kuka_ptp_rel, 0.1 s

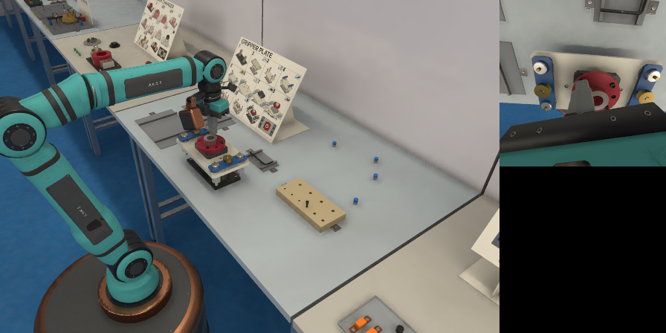R joints -17 -21 116 0 85 167, 422 109 987, 0 0 -100, 50 -86 0, 0. Base. Camera 110 -1021 1700, 29 75 -59, 93 -37 -1

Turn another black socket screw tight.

PTP_REL {A1 -0.03, A2 -0.01, A3 -0.31, A4 -0.03, A5 0.28, A6 -0.85}
GRIP(0.5)
